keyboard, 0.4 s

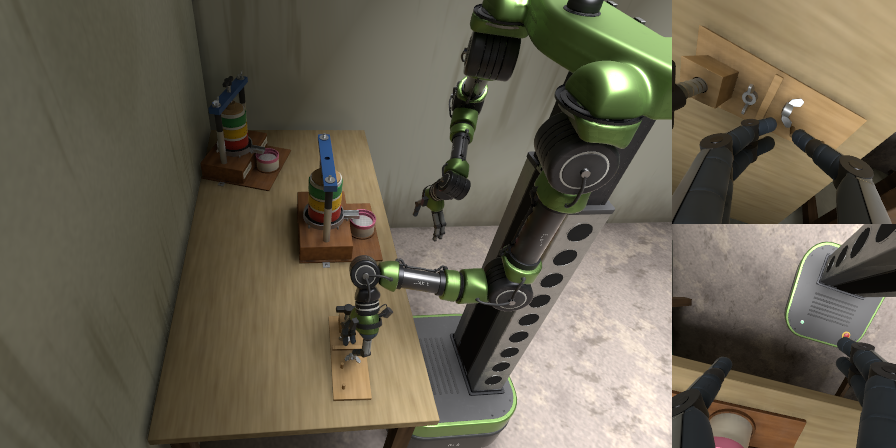R 381 1060 1167, 0 100 0, 46 0 -89, 115, tips 0 -67 145, 12 65 147, -12 65 147. L 108 1056 668, -19 98 -1, 44 8 -90, 17, tips 0 17 145, 12 -16 147, -12 -17 147. Base. Camera 1135, 4 68 73, 100 -6 0

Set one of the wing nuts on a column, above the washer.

L> d2 f1 w2 k1 e15 l7
